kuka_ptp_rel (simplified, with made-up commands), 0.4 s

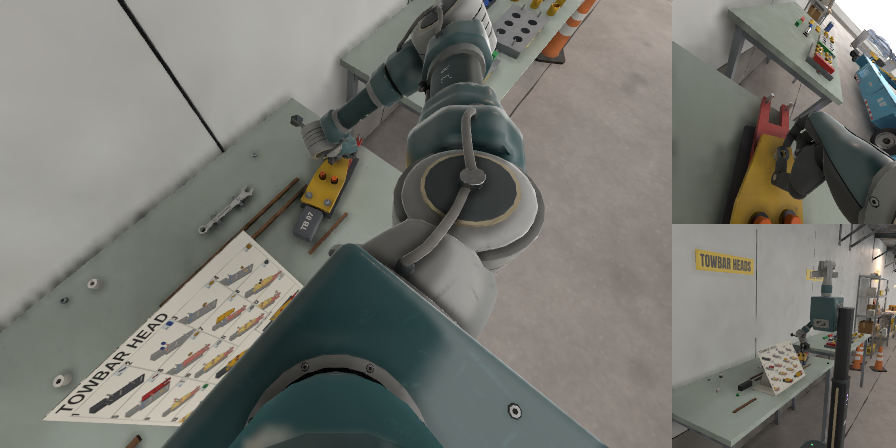R joints 76 65 -125 100 -136 75 -28, 403 -428 62, 4 0 -100, -4 -100 0, 9, tips 18 30 107, 18 62 108, 6 45 64, -10 42 58, -22 42 53. Torso joints 887. Base. Head -49 69. Camera 89 -48 732, 23 -27 -93, -76 -65 0

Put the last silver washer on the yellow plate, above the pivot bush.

PTP_REL {A1 -1.24, A2 -1.02, A3 0.00, A4 -1.32, A5 -0.24, A6 -0.91, A7 0.71}
GRIP(0.0)
